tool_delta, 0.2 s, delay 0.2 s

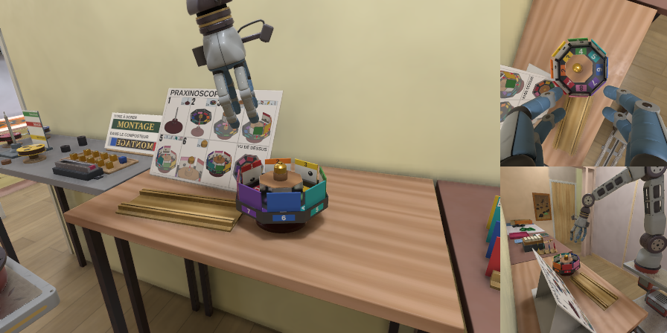R -17 113 572, 24 96 13, -1 13 -99, 60, tips 18 -38 147, 18 38 147, -18 38 147, -18 -37 147. Base. Camera 380, -2 37 93, 100 5 0

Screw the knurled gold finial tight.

R484512499504508500501t500501500i500500500m500500500r500500500
